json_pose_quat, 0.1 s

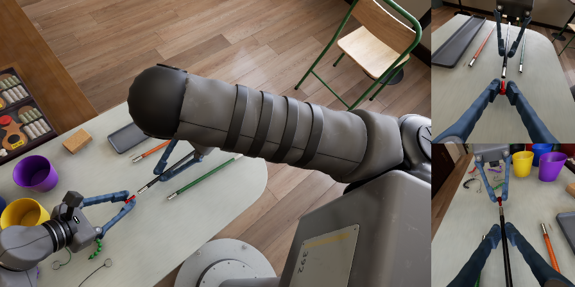R 425 -153 54, 32 77 -56, 93 -38 0, 8. L 466 -49 53, -31 -77 -56, -93 37 0, 12. Camera 269 58 763, 9 -46 -89, -89 -43 13
{"right": {"position": [0.425, -0.153, 0.054], "rotation": [0.262, -0.733, -0.491, -0.391], "gripper": 0.008}, "left": {"position": [0.466, -0.049, 0.053], "rotation": [0.390, 0.495, -0.732, 0.261], "gripper": 0.012}}

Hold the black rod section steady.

{"right": {"rotation": [0.261, -0.733, -0.491, -0.391], "gripper": 0.004}, "left": {"position": [0.465, -0.051, 0.053], "gripper": 0.000}}
